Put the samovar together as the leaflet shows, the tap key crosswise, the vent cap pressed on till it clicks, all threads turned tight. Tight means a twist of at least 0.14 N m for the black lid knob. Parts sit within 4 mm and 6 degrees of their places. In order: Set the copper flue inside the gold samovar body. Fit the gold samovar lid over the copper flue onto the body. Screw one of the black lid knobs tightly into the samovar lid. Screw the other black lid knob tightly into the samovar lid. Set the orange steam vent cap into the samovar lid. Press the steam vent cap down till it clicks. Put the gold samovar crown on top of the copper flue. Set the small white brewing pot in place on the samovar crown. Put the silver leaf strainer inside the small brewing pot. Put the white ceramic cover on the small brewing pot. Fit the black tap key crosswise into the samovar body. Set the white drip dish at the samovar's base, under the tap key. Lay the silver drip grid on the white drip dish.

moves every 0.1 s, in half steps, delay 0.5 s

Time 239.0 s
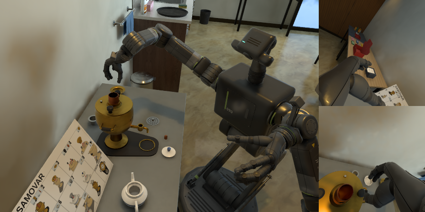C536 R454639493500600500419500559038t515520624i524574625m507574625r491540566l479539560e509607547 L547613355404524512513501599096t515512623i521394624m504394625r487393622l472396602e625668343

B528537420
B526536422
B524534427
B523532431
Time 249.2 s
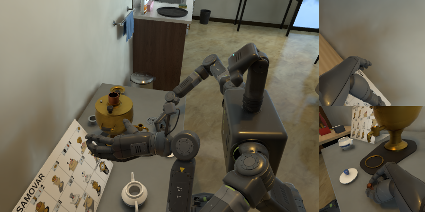C536 R519724488530567432409500460005t515533624i515562625m506544570r490540562l479540556e583648558 L469613373434524572574501567096t515512623i521394624m504394625r487393622l472396602e521668313

Rm500501498r500501499l500501499
hold
R500498498
Rr499501499
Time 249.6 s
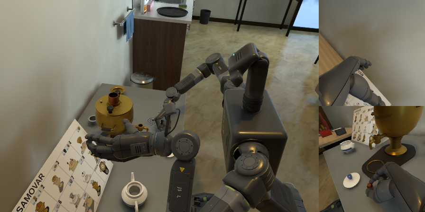C536 R519714488530567432408500460005t515533624i515562625m506544567r490540559l478540554e589646558 L469613373434524572574501567096t515512623i521394624m504394625r487393622l472396602e521668313

hold
R490484502500504500500
R473458508500512500500
R451430512500518502500
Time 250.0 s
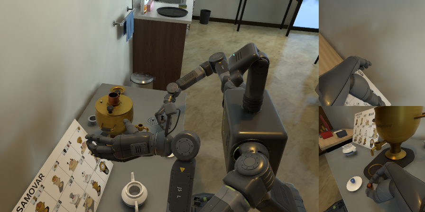C536 R519710488530567432409500460005t515533624i515562625m506545565r490541558l478541552e590645558 L469613373434524572574501567096t515512623i521394624m504394625r487393622l472396602e521668313

R440410516500522500500
R432404518500524500500
R428400519500526500500
R428402517500526500500
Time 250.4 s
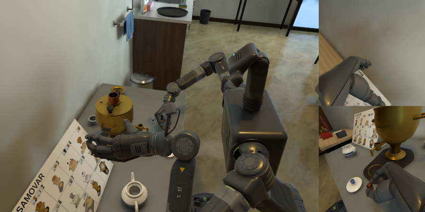C536 R517707488528567431407500462005t515533624i515562625m506545565r490542557l478541552e590645558 L469613373434524572574501567096t515512623i521394624m504394625r487393622l472396602e521668313

R428402517500524500500
R426404515500524500500
R423406512500522500500
R422406506500522500500
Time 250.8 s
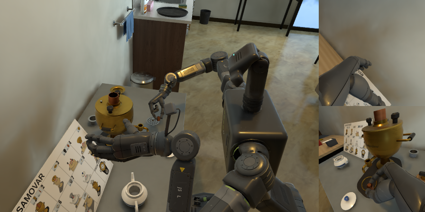C536 R504690491517567428403500477005t515533624i515562625m506545565r490542557l478541552e590643558 L469613373434524572574501567096t515512623i521394624m504394625r487393622l472396602e521668313

R419408502500522500500
R416412497500522500500e434462487
R412418491500520500500
R409424484500520502500
